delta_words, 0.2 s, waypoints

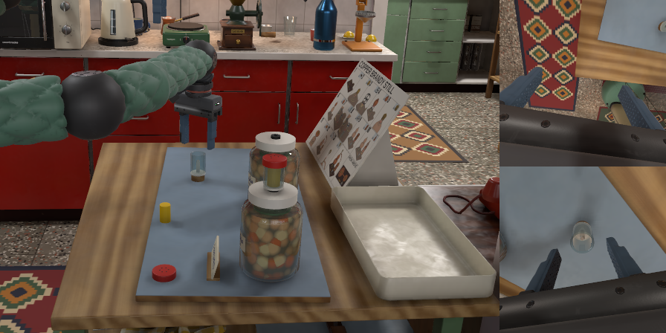R -109 544 1555, 0 100 0, -86 0 50, 66. L -237 284 1847, 0 100 0, 0 0 -100, 110. Camera 661, 1 36 93, 100 -4 0

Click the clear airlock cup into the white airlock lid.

R right 0 tipaway 0 L right 0
